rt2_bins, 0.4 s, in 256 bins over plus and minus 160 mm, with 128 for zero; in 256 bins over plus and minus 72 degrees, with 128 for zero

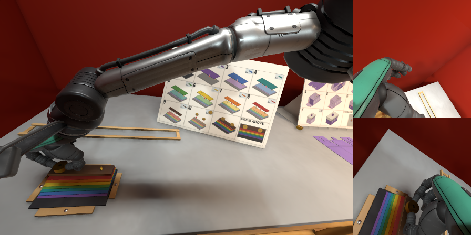R 474 128 26, 0 0 -100, 41 91 0, 9, tips 16 30 106, 18 62 108, 7 45 63, -10 43 56, -22 42 50. L 239 328 386, 80 -49 -36, -48 -87 10, 96, tips 15 12 123, 21 -106 124, 4 -106 125, -13 -107 122, -28 -104 102. Base. Head -20 14. Camera 258 -33 305, 75 -33 -57, -32 -94 13

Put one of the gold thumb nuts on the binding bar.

0 129 126 128 128 128 66 255 128 128 128 128 128 128 128 128 128 128 128 128 128 128 128 128 128 128 128 128 128 0 128 128 128 128 128 128 128 128 128 128 128 128 128 128 128 128 128 128 128 128
